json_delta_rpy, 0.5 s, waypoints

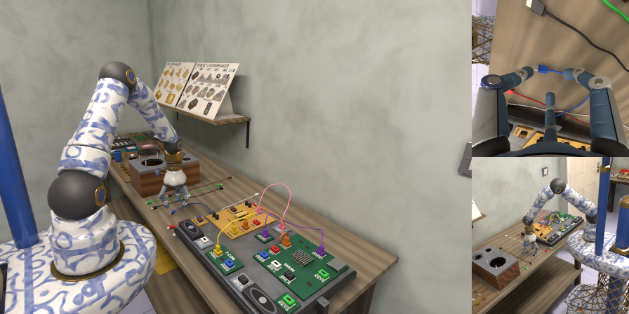R 414 280 49, 0 1 -100, 100 -4 0, 52, tips 0 -39 147, 27 16 147, -27 16 146. Base. Camera 17 -637 588, 57 75 -33, 80 -60 2

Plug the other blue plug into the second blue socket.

{"arm": {"position": {"x": 2.5, "y": 7.5, "z": -1.5}, "rotation": {"roll": 0.2, "pitch": 4.6, "yaw": 17.9}, "grip": 0.36, "thumb": {"thumb_x": 0.0, "thumb_y": -0.2, "thumb_z": -0.1}, "index": {"index_x": -0.3, "index_y": -0.2, "index_z": 0.0}, "middle": {"middle_x": 0.4, "middle_y": -0.1, "middle_z": -0.1}}, "base": {"forward": -0.1, "left": 0.0, "turn_left": 0.0}}
